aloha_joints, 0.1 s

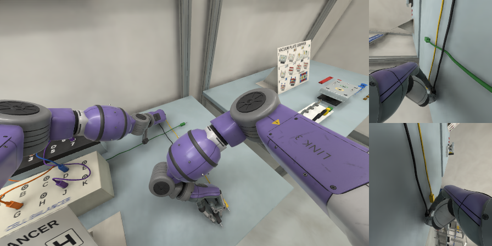R joints 102 -1 -129 103 -77 105 -31, 217 -101 13, -66 -40 -64, 51 -86 0, 0, tips 15 36 124, 16 59 125, 6 44 71, -10 40 63. L joints 100 33 -119 79 -4 -29 46, 665 160 12, 67 38 -64, -49 87 0, 1, tips 15 -35 124, 16 -59 125, 7 -43 70, -10 -40 62. Torso joints 470. Base. Head 0 46. Camera 148 0 510, 70 0 -72, 0 -100 0
[1.741, 0.573, -2.071, 1.371, -0.068, -0.505, 0.811, 0.01, 0.015, -0.035, 0.124, 0.016, -0.059, 0.125, 0.007, -0.043, 0.070, -0.010, -0.040, 0.062, 1.778, -0.024, -2.247, 1.803, -1.343, 1.840, -0.533, 0.00, 0.015, 0.036, 0.124, 0.016, 0.059, 0.125, 0.006, 0.044, 0.071, -0.010, 0.040, 0.063, 0.470, 0.000, 0.000, 0.000, 0.001, 0.799]

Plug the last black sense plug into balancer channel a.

[1.741, 0.572, -2.072, 1.369, -0.066, -0.503, 0.810, 0.00, 0.016, -0.044, 0.121, 0.017, -0.049, 0.122, 0.007, -0.043, 0.067, -0.010, -0.040, 0.059, 1.778, -0.024, -2.247, 1.803, -1.343, 1.840, -0.533, 0.00, 0.016, 0.050, 0.119, 0.018, 0.046, 0.120, 0.006, 0.044, 0.068, -0.010, 0.040, 0.061, 0.470, 0.000, 0.000, 0.000, 0.001, 0.799]
